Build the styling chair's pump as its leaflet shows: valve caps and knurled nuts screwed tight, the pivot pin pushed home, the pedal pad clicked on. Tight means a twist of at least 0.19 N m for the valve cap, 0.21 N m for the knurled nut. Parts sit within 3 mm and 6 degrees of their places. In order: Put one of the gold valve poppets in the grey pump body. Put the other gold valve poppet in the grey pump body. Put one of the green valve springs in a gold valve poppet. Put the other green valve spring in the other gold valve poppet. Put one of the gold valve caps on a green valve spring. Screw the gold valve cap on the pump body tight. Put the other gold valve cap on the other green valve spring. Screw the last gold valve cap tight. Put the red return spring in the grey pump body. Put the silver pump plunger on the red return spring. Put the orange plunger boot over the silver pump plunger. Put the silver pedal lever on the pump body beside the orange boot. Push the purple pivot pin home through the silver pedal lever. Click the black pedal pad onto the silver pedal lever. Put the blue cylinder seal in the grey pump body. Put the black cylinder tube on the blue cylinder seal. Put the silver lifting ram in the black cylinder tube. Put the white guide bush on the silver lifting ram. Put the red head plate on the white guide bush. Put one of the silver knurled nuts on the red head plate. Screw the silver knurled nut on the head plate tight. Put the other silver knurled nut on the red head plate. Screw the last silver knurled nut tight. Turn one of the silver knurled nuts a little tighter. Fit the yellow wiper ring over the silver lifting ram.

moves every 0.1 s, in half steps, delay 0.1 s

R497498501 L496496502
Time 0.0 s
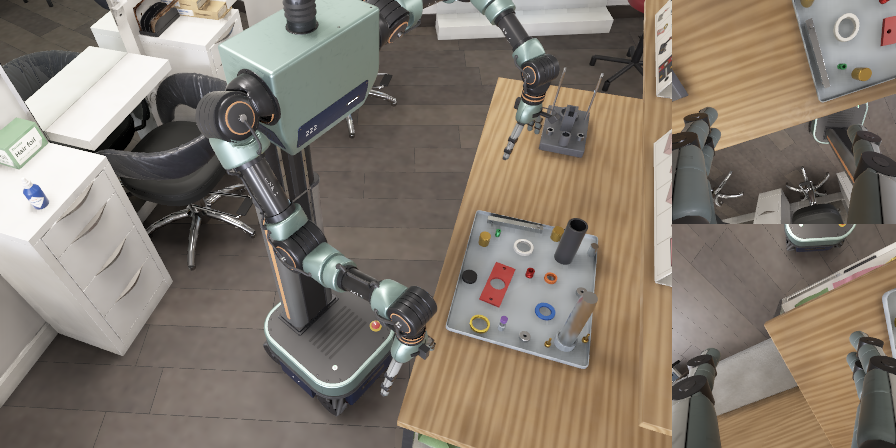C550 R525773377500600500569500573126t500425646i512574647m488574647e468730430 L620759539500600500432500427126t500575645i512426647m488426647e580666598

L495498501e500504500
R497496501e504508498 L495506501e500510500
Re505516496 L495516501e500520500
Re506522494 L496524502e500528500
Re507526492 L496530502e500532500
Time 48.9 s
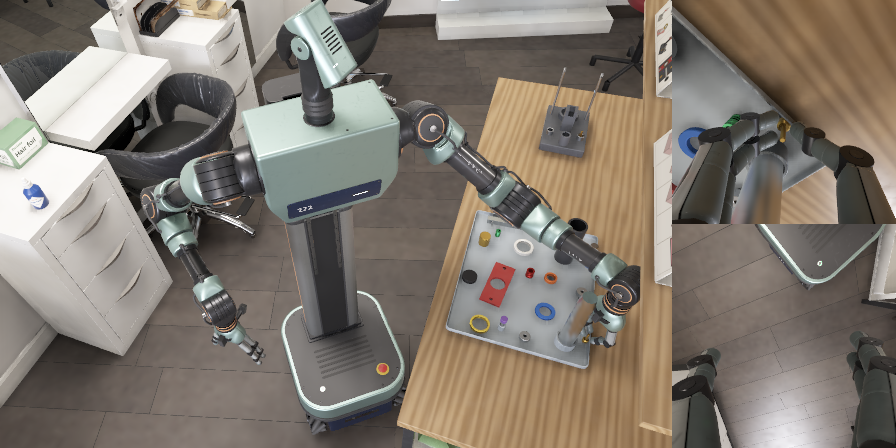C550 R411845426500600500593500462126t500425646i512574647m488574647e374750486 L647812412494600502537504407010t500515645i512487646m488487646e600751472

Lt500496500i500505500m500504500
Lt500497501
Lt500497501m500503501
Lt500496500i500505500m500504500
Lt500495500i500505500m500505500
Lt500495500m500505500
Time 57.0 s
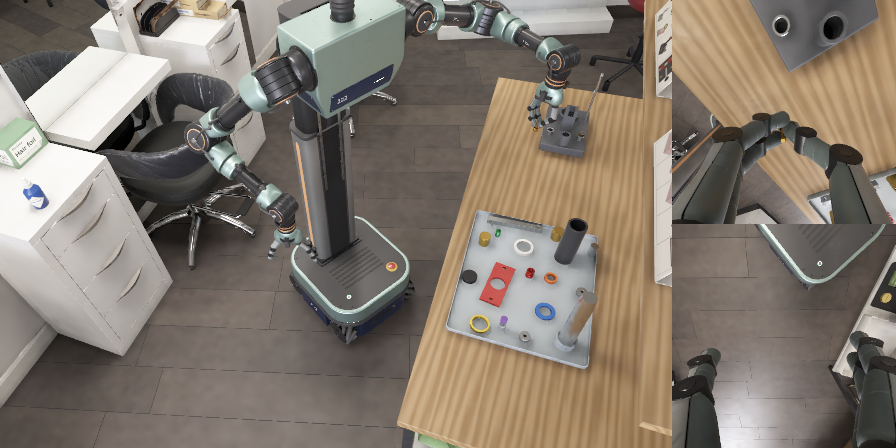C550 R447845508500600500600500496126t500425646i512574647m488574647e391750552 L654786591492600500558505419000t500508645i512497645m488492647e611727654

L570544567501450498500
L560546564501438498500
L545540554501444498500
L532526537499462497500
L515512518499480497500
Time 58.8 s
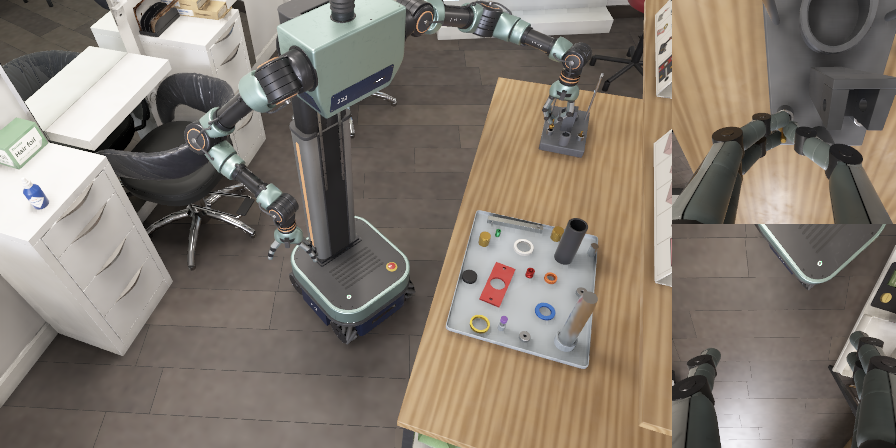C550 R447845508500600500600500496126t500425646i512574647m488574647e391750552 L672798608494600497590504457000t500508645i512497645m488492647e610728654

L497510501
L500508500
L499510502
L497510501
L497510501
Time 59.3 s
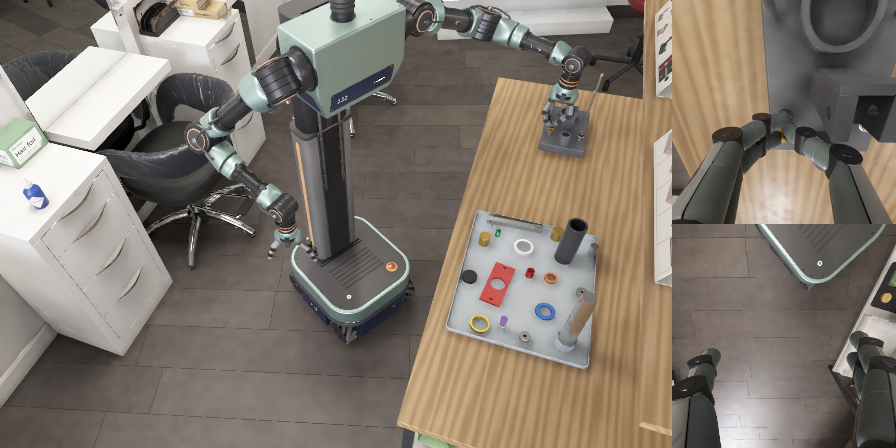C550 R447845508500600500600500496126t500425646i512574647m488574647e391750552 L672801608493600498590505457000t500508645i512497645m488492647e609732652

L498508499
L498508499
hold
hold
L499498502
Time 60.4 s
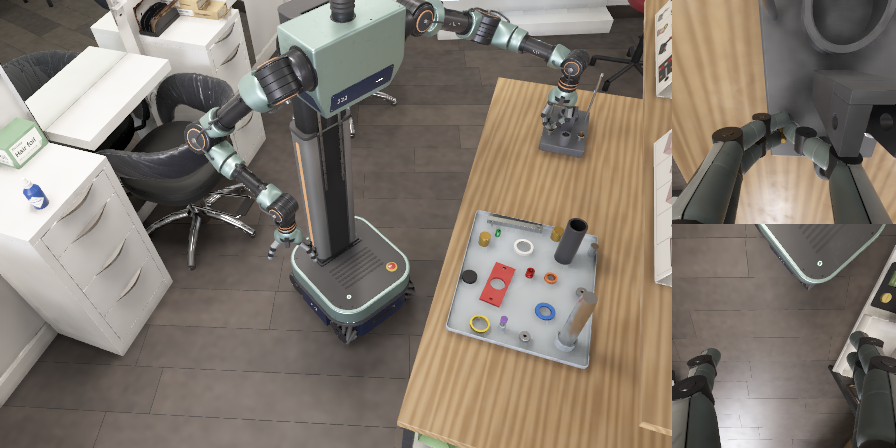C550 R447845508500600500600500496126t500425646i512574647m488574647e391750552 L672804608494600498590505457000t500508645i512497646m488492647e609734651

Lt500503500i500497500m500497500
Lt500504500i500496500m500496500
Lt500507499i500491500m500494499
Lt500508500i500489501m500493500
Lt500506500i500490501
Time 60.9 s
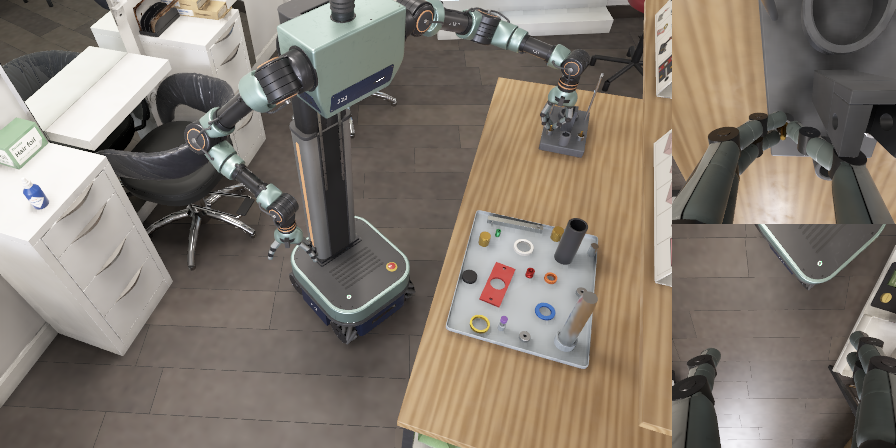C550 R447845508500600500600500496126t500425646i512574647m488574647e391750552 L672804608494600498590505457004t500512646i512493646m488488647e609734651

Lm500497500
hold
L498494499
L498484499
L498474499
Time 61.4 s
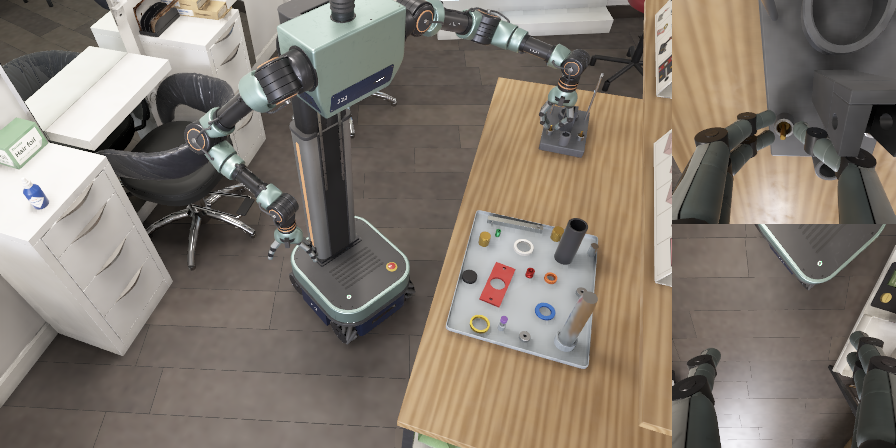C550 R447845508500600500600500496126t500425646i512574647m488574647e391750552 L672804608494600498590505457017t500518646i512484647m488483647e609734651

L496472500
L496478500
L497486501
hold
hold
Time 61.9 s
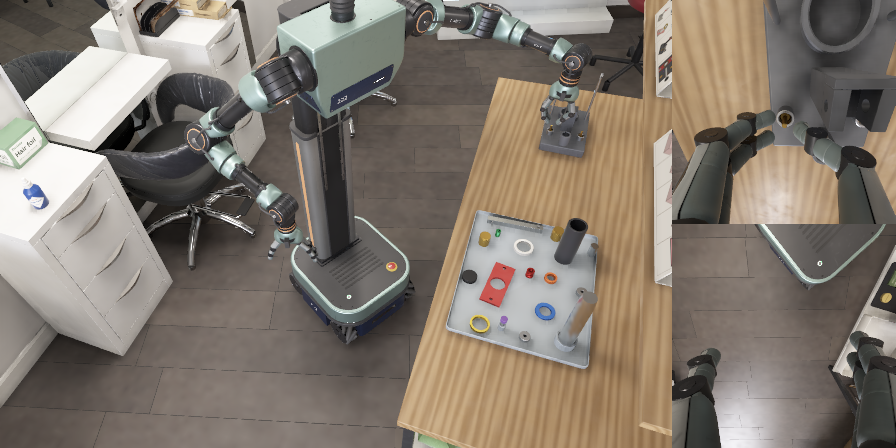C550 R447845508500600500600500496126t500425646i512574647m488574647e391750552 L671798608494600498590505457017t500518646i512483647m488483647e610729653

hold
R498492499e500492500 L498490499e500492500
R498478499e500478500 L498476499e500476500
R497462501e498462499 L497460501e501460503
R499450502e495452497 L497448501e502450504
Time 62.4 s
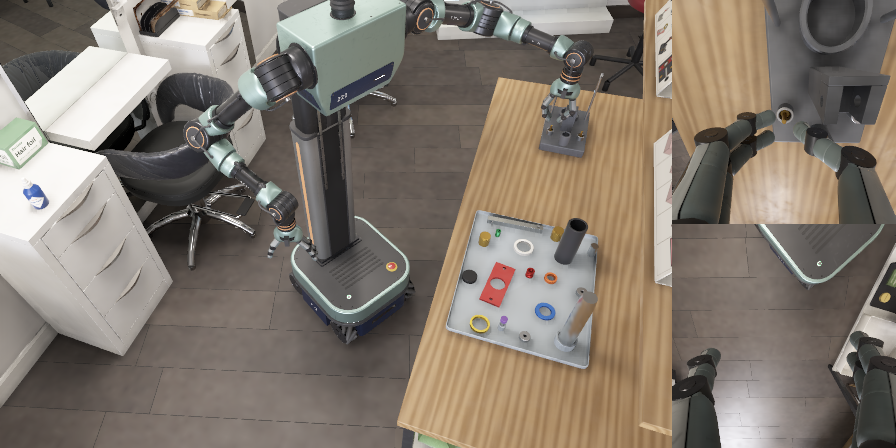C550 R447841508500600500600500496126t500425646i512574647m488574647e391748552 L672795608494600498590505457017t500518646i512483647m488483647e610727653

R497448501e494452494 L497446501e502450504
R498452499e498454496 L497452501e501454503
R498456499e500456500 L499456502e500456500
R500466500e508464507 L500464500e498464496
R500482500e510480510 L498480499e498480496
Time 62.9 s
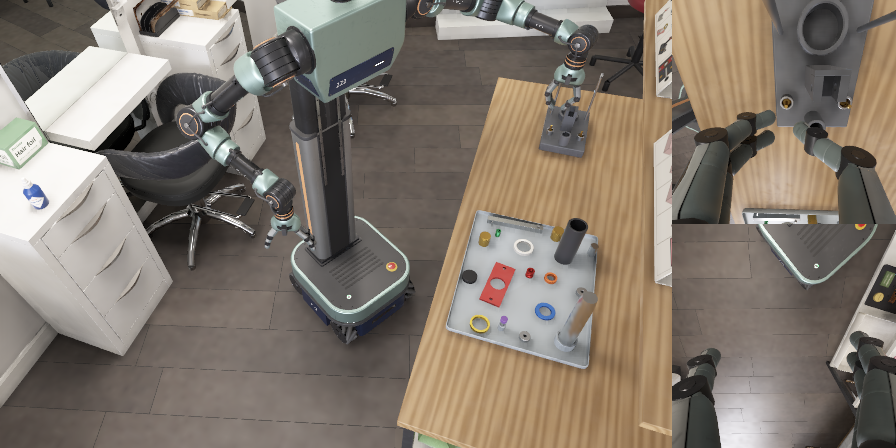C550 R447828508500600500600500496126t500425646i512574647m488574647e390735551 L672782608494600498590505457017t500518646i512483647m488483647e610714654

hold
R497500501
hold
hold
L497492501501500498500
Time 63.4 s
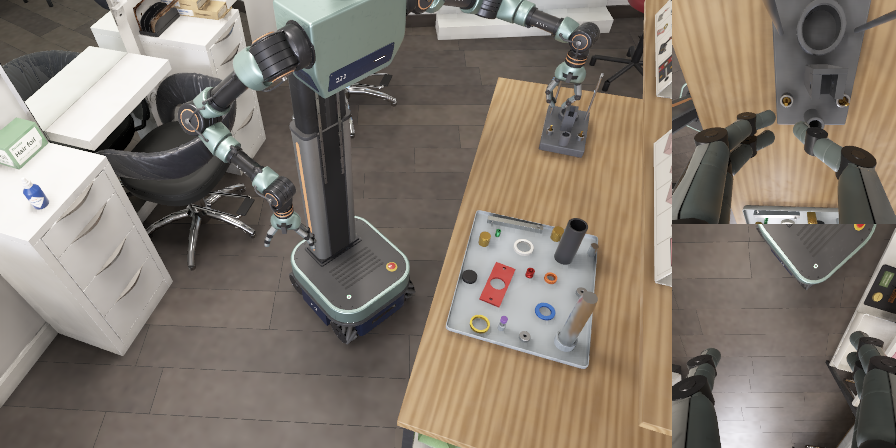C550 R447827508500600500600500496126t500425646i512574647m488574647e391732552 L672781608493600498590505457017t500518646i512483647m488483647e610712653

L497490501
hold
hold
hold
B500497496
B498487486
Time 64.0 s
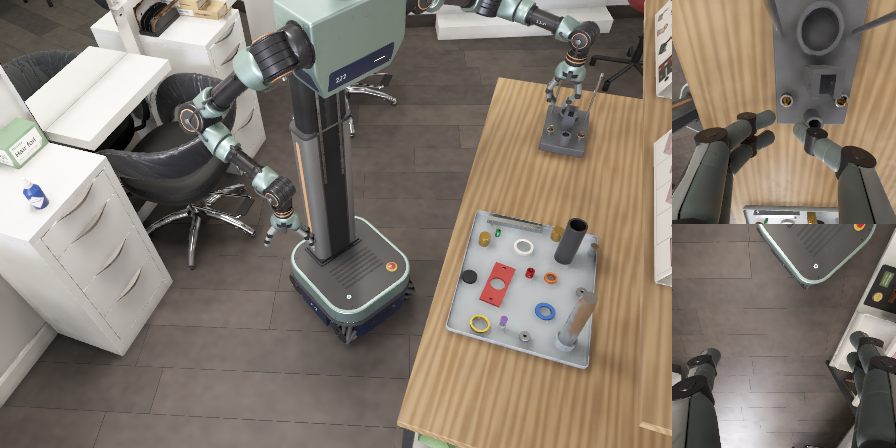C550 R447827508500600500600500496126t500425646i512574647m488574647e391732552 L672780608494600498590504457017t500518646i512483647m488483647e610711654

B495473471
B492460456
B491451445
B489444438
L496496502499500497500 B487439433
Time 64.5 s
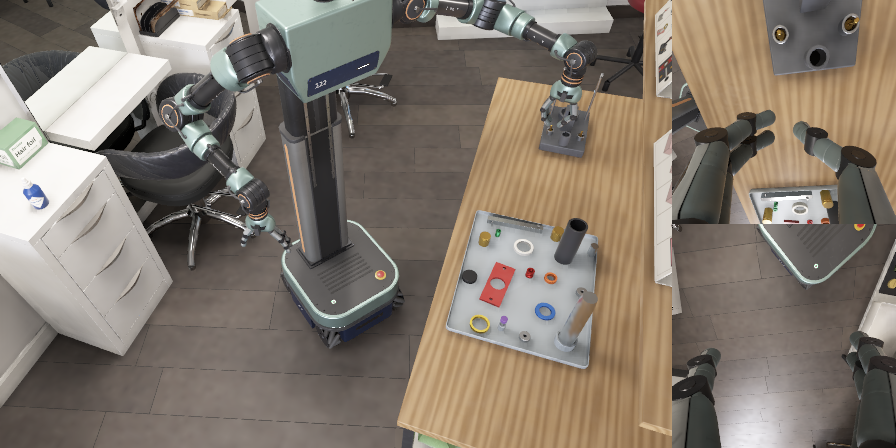C550 R423827507500600500599500484126t500425646i512574647m488574647e373732556 L658780578494600499584505446017t500518646i512483647m488483647e603710632

B487441433
B489446438
B491453446
B493463458
B495476472
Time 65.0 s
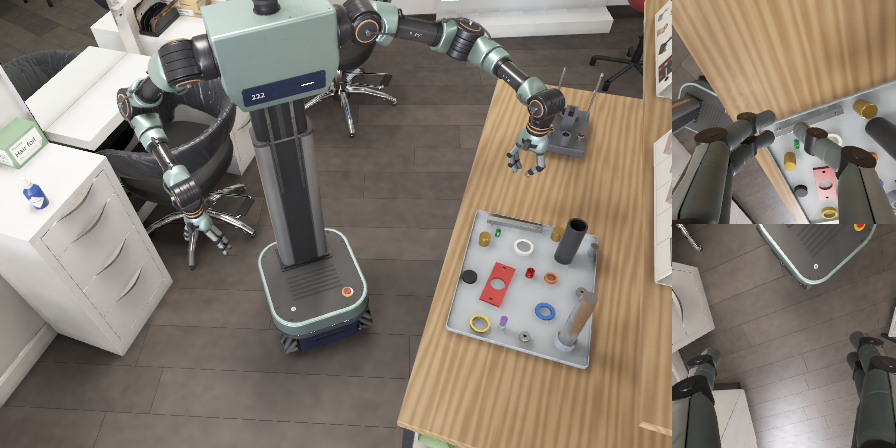C550 R375827513500600500592500461126t500425646i512574647m488574647e340732573 L621779527495600500569503428017t500518646i512483647m488483647e581710592

L508504502 B498489487
hold
hold
hold
hold
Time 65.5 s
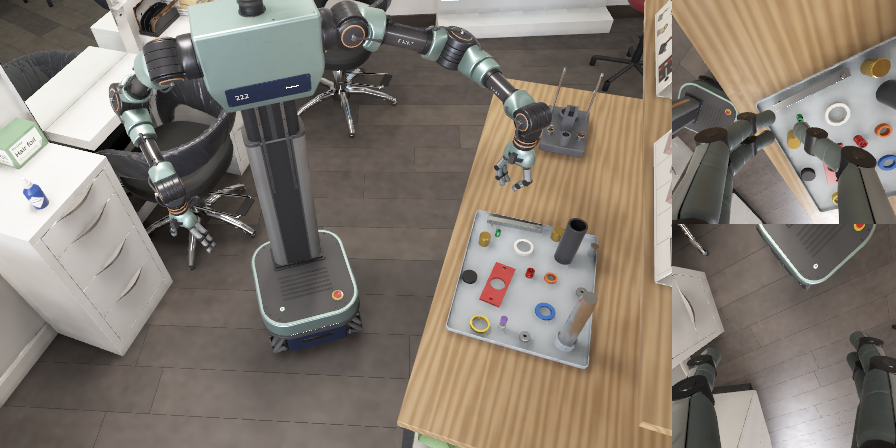C550 R367827516500600500590500457126t500425646i512574647m488574647e334732578 L613780518495600500565504424017t500518646i512483647m488483647e575710585

hold
hold
hold
hold
hold
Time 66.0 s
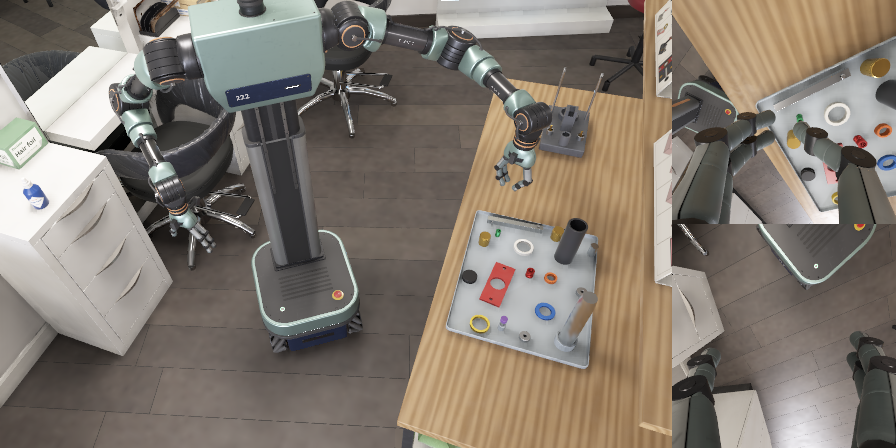C550 R366827515500600500590500457126t500425646i512574647m488574647e333732578 L612780518495600500565503424017t500518646i512483647m488483647e575710585

L496516491
L490536478499502497500
L485558462500502496500
L484574452500502496500
L481582448500502496500
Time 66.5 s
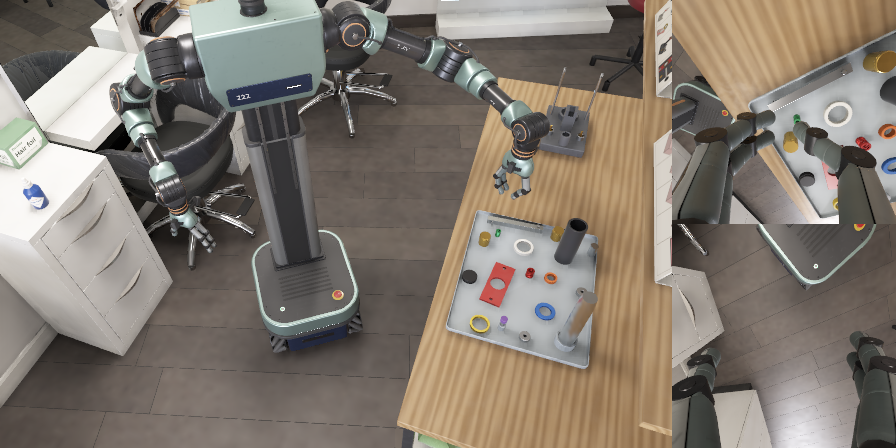C550 R367827516500600500590500457126t500425646i512574647m488574647e334732578 L612787513496600500565503424017t500518646i512483647m488483647e571720579

L482578451500502493500
L485562462500502493500
L488544472
L494520487499502497500
L498504496
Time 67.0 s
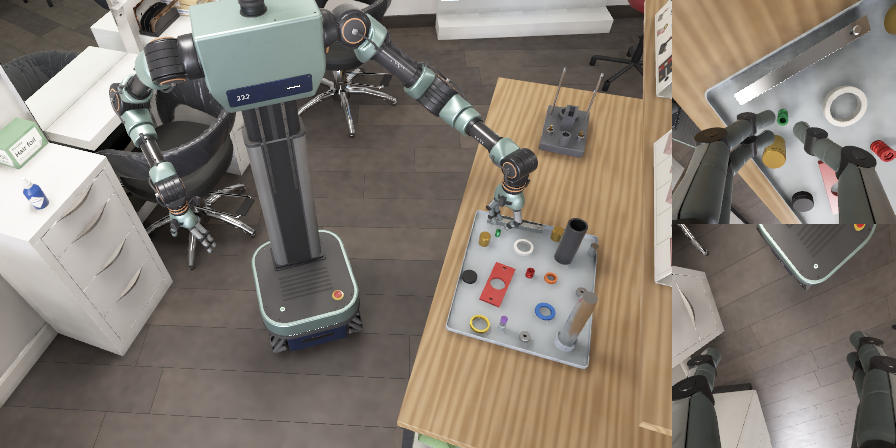C550 R367827515500600500590500457126t500425646i512574647m488574647e334732578 L608806502499600500563501423017t500518646i512483647m488483647e560735564

hold
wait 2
L499498502
hold
L500498504
hold
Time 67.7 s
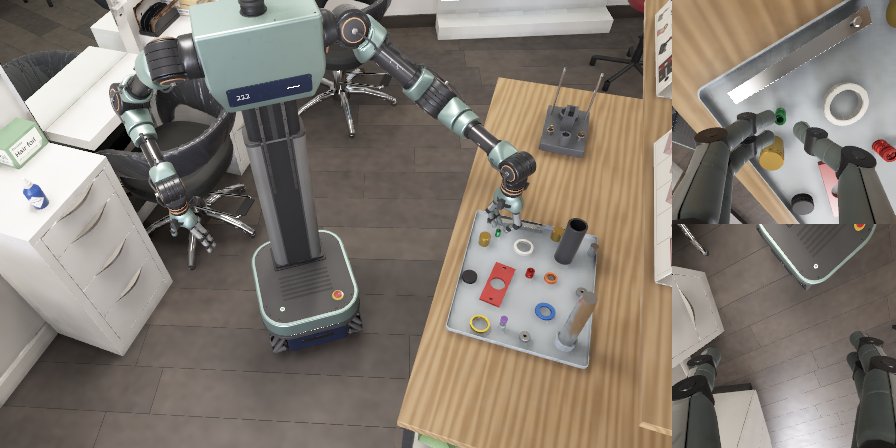C550 R367827515500600500590500457126t500425646i512574647m488574647e334732578 L608807501500600500563500422017t500518646i512483647m488483647e560735563

L499498502
hold
L497500501
L497514501
L496528500500498500500
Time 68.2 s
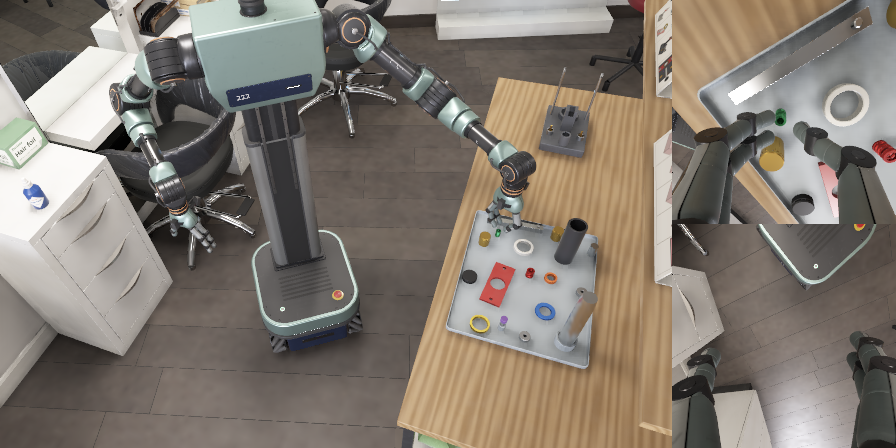C550 R367827515500600500590500457126t500425646i512574647m488574647e334732578 L608807501500600500563500422017t500518646i512483647m488483647e560735563

L497532498
L498528499
L499514502
hold
hold
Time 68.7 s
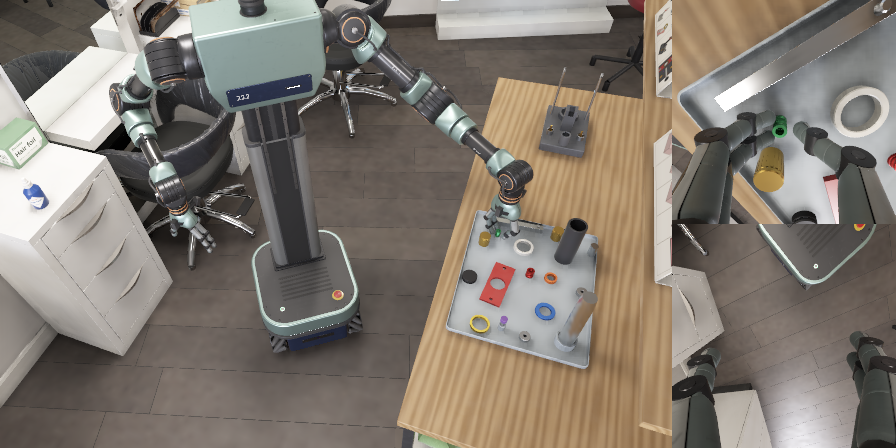C550 R367827515500600500590500457126t500425646i512574647m488574647e334732578 L607814501500600500564500423017t500518646i512483647m488483647e558737560

L499498502t500495500i500505500m500504500
Lm500505500
Lt500495500i500505500m500505500
Lt500495500i500506500m500505500
Lt500495500i500505500m500505500
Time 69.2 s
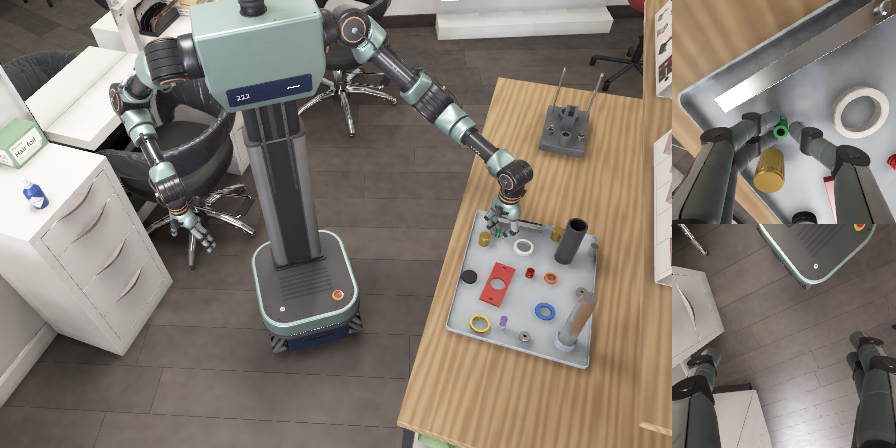C550 R367827515500600500590500457126t500425646i512574647m488574647e334732578 L607814501500600500564500423008t500513646i512488647m488488647e558737560

Lt500497500i500506500m500505500
Lt500497499i500502499m500502499
Lt500494496i500504497m500504497
Lt500490495i500506496m500506496
Lt500491496m500506497
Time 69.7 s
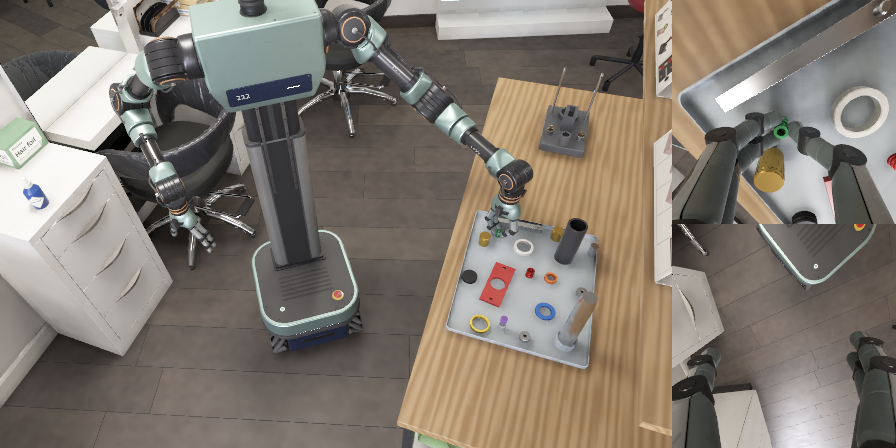C550 R367827515500600500590500457126t500425646i512574647m488574647e334732578 L607814501500600500564500423004t500511645i512490647m488490646e558737560

Lm500506498
Li500507497
Li500508497
L499500502
hold
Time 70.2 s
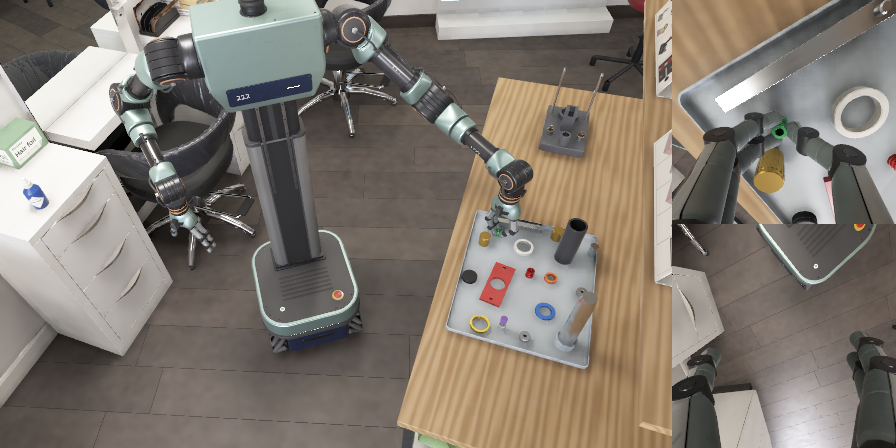C550 R367827515500600500590500457126t500425646i512574647m488574647e334732578 L607814501500600500564500423001t500510645i512490646m488491646e558737560

hold
L496478502
L492458502
L477440508500496500500
L460432514500492500500
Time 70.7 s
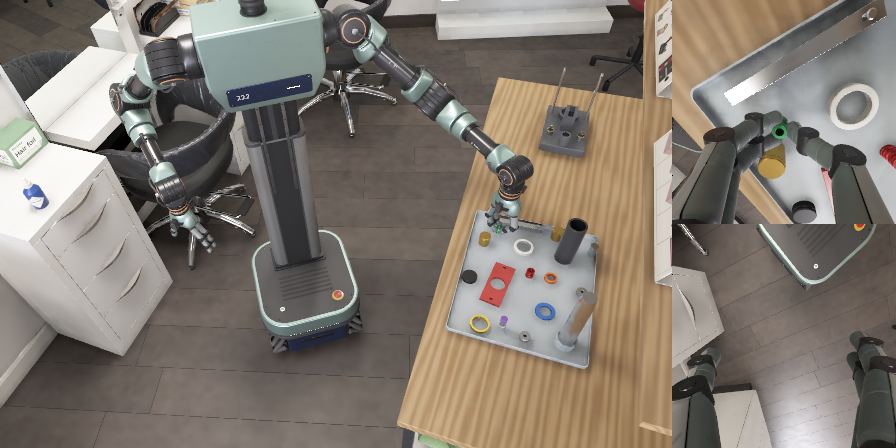C550 R367827515500600500590500457126t500425646i512574647m488574647e334732578 L606809501500600500564500423001t500510645i512490646m488491646e559736563

L449426517500492500500
L444426517501492503500
L454440513501494503500
L466456511501494503500
L481476505
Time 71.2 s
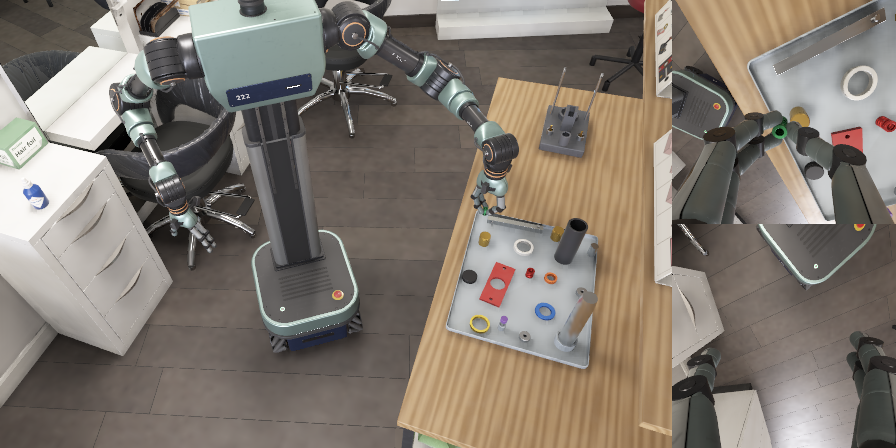C550 R367827516500600500590500457126t500425646i512574647m488574647e334732578 L594792505500600500569500427001t500510645i512490646m488491646e564731578

hold
L499498502500500500500
hold
hold
hold
B501507506
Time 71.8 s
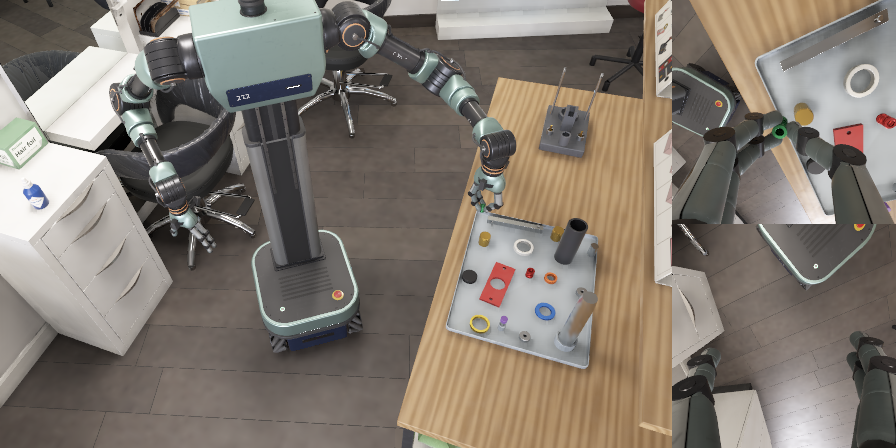C550 R367827515500600500590500457126t500425646i512574647m488574647e334732578 L593790505500600500570500428001t500510645i512490646m488491646e566728580

B503518518
B504532531
B506544541
L514508503 B507552549
B507560557
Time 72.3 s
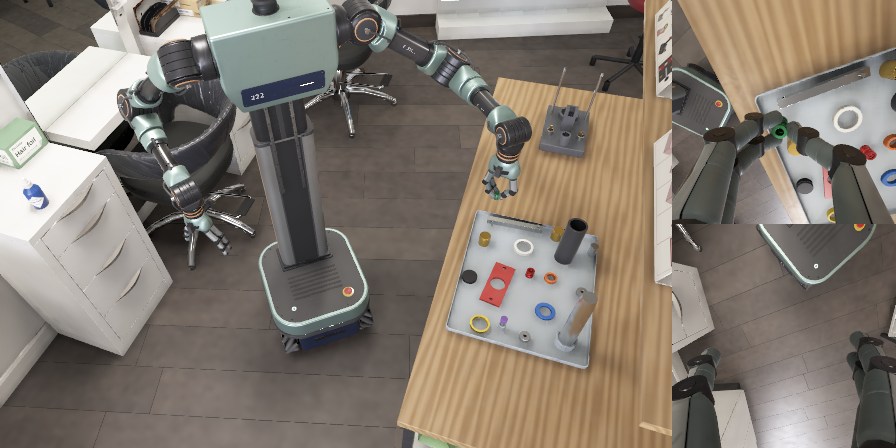C550 R383828511500600500593500464126t500425646i512574647m488574647e346732571 L609789519500600500575500434001t500510645i512490646m488491646e577729591

B506562559
B507564561
L497496505 B506560558
Lm500503499 B506555554
B505547546
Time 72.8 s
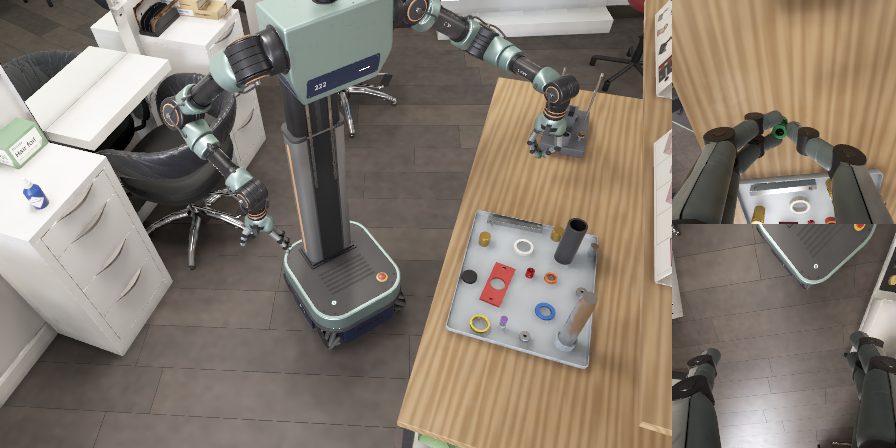C550 R431827507500600500599500485126t500425646i512574647m488574647e381732557 L651790564500600500588500452001t500510645i512490646m488491646e602728627

B505536535
B503523522
B502510511
hold
hold
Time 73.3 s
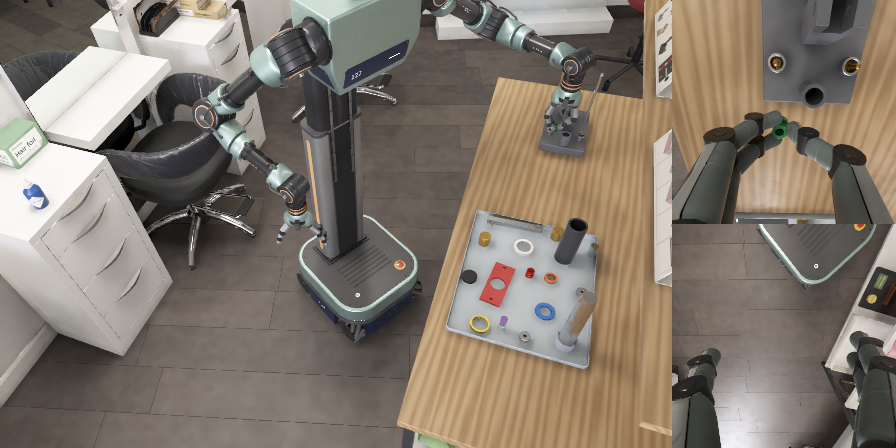C550 R457827510499600500600501497126t500425646i512574647m488574647e400732553 L668790591499600500593500462002t500510645i512490646m488491646e612728648

hold
hold
hold
hold
hold
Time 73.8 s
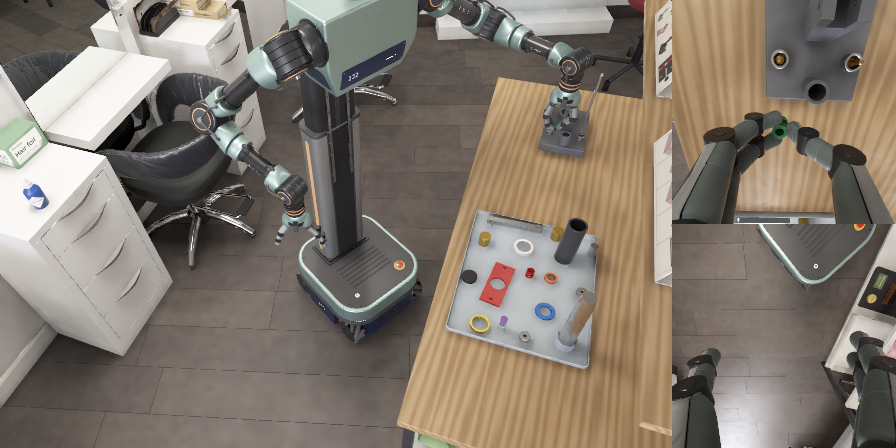C550 R456827509500600500600500497126t500425646i512574647m488574647e400732553 L667790590500600500593500462002t500510645i512490646m488491646e612729648

hold
L514500503500498500500
L538506510502496501500
L563512515503494502500
L581516516503494502500
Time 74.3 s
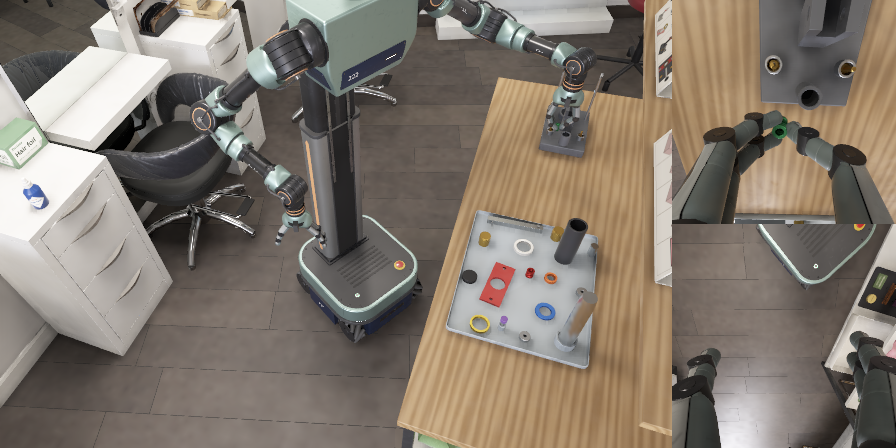C550 R455827509500600500600500497126t500425646i512574647m488574647e400732553 L671790591499600501593501464002t500510645i512490646m488491646e613729645

L582514517503494502500
L578512517504492500500
L564510516504494500500
L544508511504496500500
L526502508
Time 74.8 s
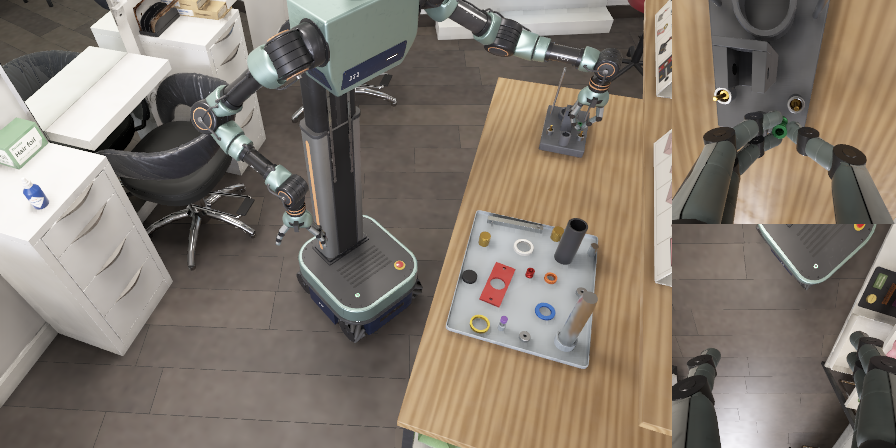C550 R456827509500600500600500497126t500425646i512574647m488574647e400732553 L691795596496600503595505470002t500510645i512490646m488491646e620728624

hold
hold
L499498502
hold
Lt500493497i500509496
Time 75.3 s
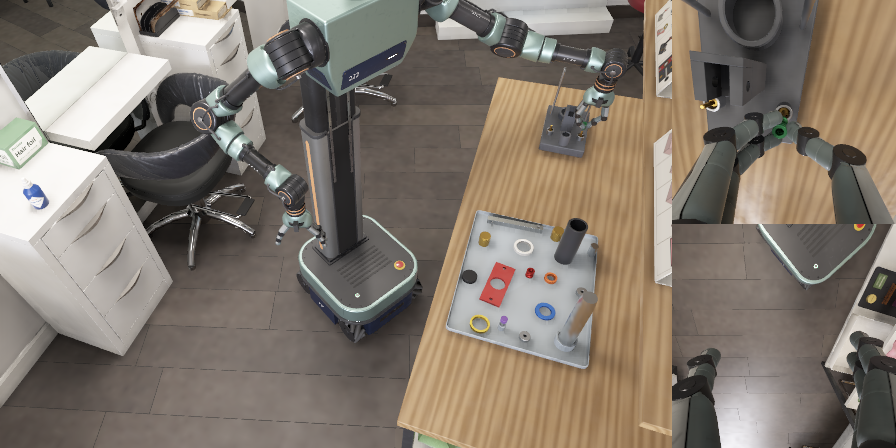C550 R456827509500600500600500497126t500425646i512574647m488574647e400732553 L695796597496600505595505471002t500510645i512490646m488491646e622726619

hold
hold
L497498501
L497504501
L497508501499500502500
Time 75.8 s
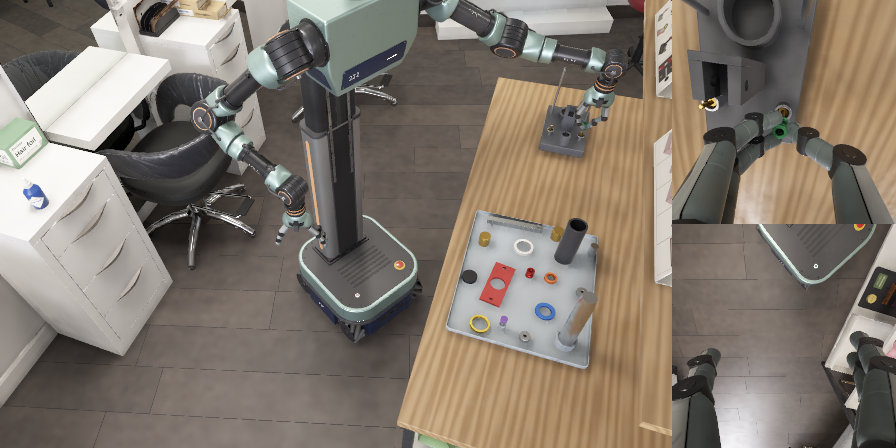C550 R456827509500600500600500497126t500425646i512574647m488574647e400732553 L695796597496600505595505471002t500510645i512490646m488491646e622726619

L498510499
L500508500
L499508502
L498508503
L497508501
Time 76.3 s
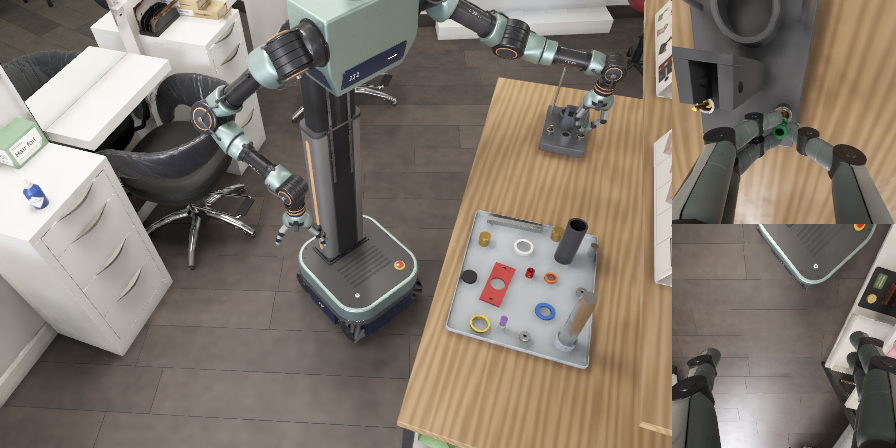C550 R456827509500600500600500497126t500425646i512574647m488574647e400732553 L695799597495600504595506471002t500510645i512490646m488491646e623725617

L497508501
L497510501
L497510501
L497508501
L497508501
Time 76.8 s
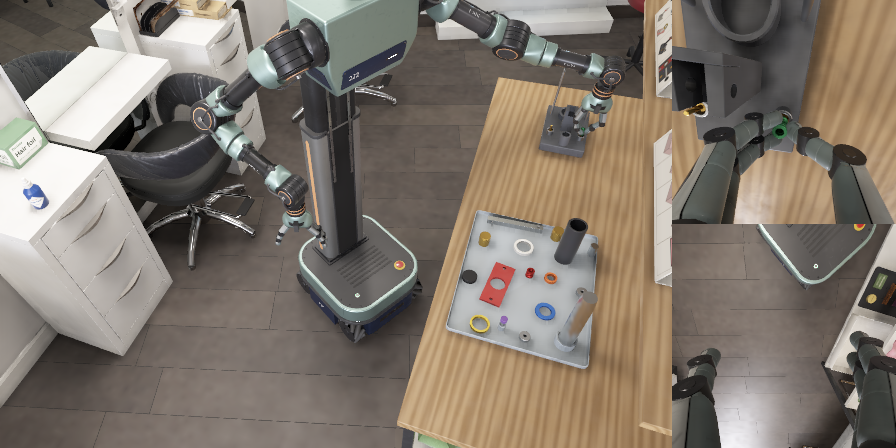C550 R456827509500600500600500497126t500425646i512574647m488574647e400732553 L695802597495600504595506470002t500510645i512490646m488491646e623725615

L497508501
hold
hold
Lt500494497m500503499
L499498502500498500500t500497499i500504499m500501500
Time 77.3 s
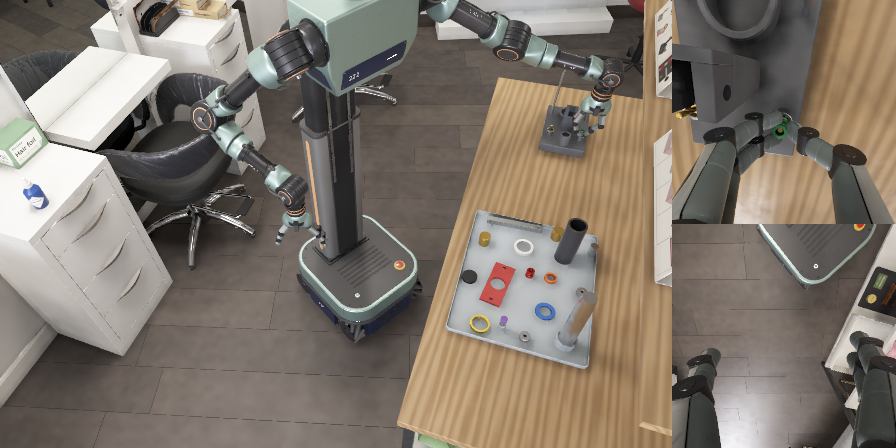C550 R456827509500600500600500497126t500425646i512574647m488574647e400732553 L695804597495600504595506471002t500510645i512490646m488491646e623725614

Lt500501500i500499500m500499500
L497494501500500500500t500502500i500498500m500498500
L497476501t500503500i500497500m500497500
L496458502t500504500i500496500m500496500
L481450496498502499500t500504500i500496500m500495500
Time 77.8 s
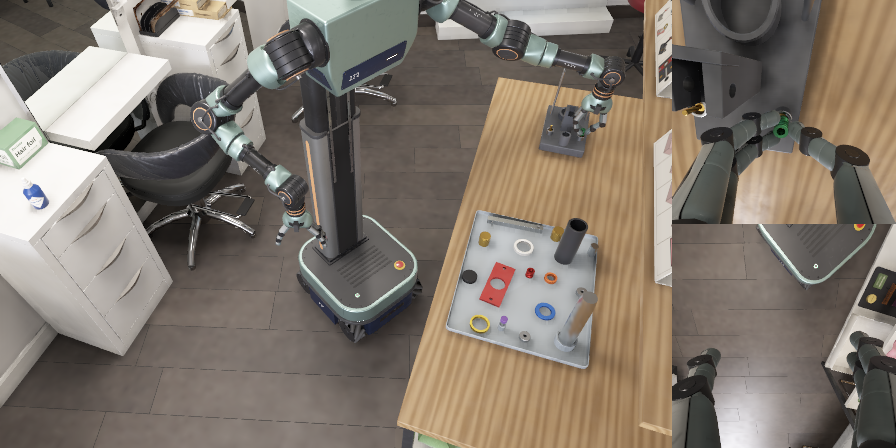C550 R456827509500600500600500497126t500425646i512574647m488574647e400732553 L695801597495600505596506471007t500513645i512488647m488489646e623725615

L463450493498504499500t500504500i500496500m500495500
L443452486498506499500t500503500
L432452482498506499500
L420450479499506502500
L412446477499506502500
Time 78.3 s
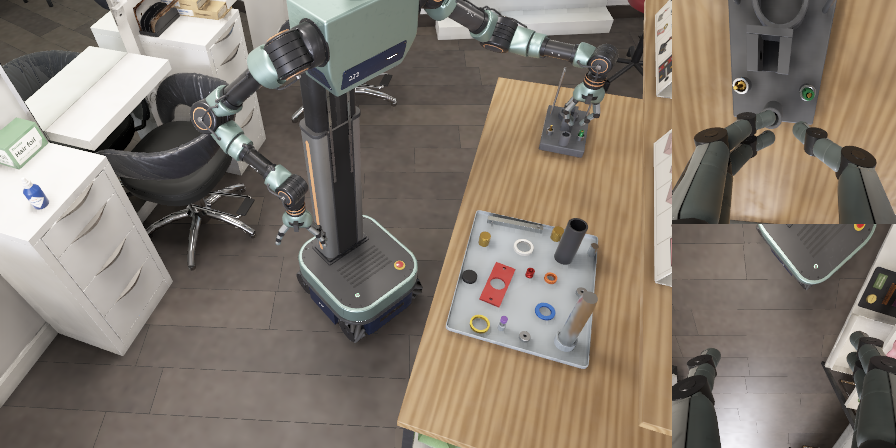C550 R456827509500600500600500497126t500425646i512574647m488574647e400732553 L682788593497600504594504467017t500518645i512483647m488484646e618730632

L410444476497508501500
L406442474497508501500
L410442476497508501500
L413444478497508501500
L426452481499506502500
